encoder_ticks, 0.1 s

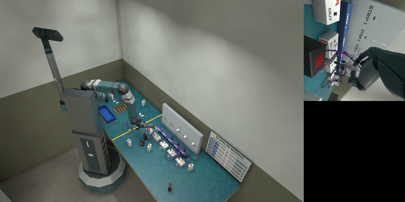R joints 95 76 97 -67 -71, -23 -632 111, -63 -66 -40, 70 -71 8, 3, tips 16 34 106, 20 58 109, 6 45 61. Torso joints 819. Base. Camera -1308 -837 1617, 75 14 -65, 20 -98 1
3129,2912,3150,1288,1236,3,16,34,106,20,58,109,6,45,61,819,0,0,2048

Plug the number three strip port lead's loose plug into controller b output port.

3121,2922,3133,1293,1231,0,18,48,98,21,42,99,6,45,61,819,0,0,2048
